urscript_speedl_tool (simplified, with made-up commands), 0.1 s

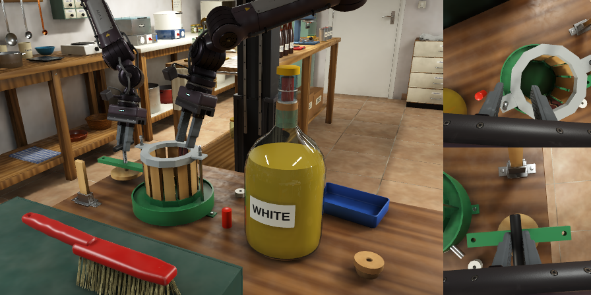R -303 401 1077, -16 94 -30, -88 0 47, 15. L -94 309 870, -29 94 -18, -53 0 85, 42. Base. Camera 511, -1 36 93, 100 3 0

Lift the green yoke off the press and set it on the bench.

right: speedl(in_tool([0.000, 0.000, 0.000, 0.00, 0.00, 0.00]), a=5)
right: rq_move(237)
left: speedl(in_tool([-0.003, 0.000, 0.030, 0.00, 0.00, 0.00]), a=5)
left: rq_move(158)
set_base([0.000, 0.000, 0.00])
